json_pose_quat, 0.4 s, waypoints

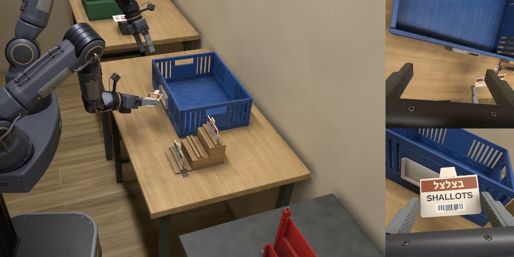R 481 194 126, 82 46 -32, 56 -73 38, 89. L 479 410 232, 36 -29 -89, 36 -83 42, 105. Base. Camera 517 -1111 1024, 9 78 -62, 100 -7 5
{"right": {"position": [0.481, 0.194, 0.126], "rotation": [0.028, -0.727, -0.364, -0.581], "gripper": 0.089}, "left": {"position": [0.479, 0.410, 0.232], "rotation": [0.186, 0.946, 0.219, 0.148], "gripper": 0.105}, "base": [0.000, 0.000, 0.000]}

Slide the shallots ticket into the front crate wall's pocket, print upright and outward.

{"right": {"position": [0.464, 0.261, 0.151], "rotation": [-0.002, -0.621, -0.380, -0.685], "gripper": 0.086}, "left": {"position": [0.472, 0.358, 0.227], "rotation": [0.263, 0.928, 0.247, 0.094]}}
